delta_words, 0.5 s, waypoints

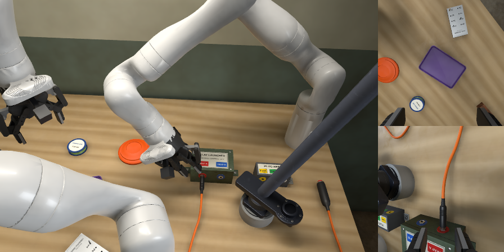R 5 684 506, 50 87 -3, -87 50 6, 37. L -341 504 487, 0 100 0, -71 0 -71, 85. Camera 794, 0 71 70, 100 -1 0

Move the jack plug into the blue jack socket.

R right 32 down 64 away 4 tipaway 0 L right 0
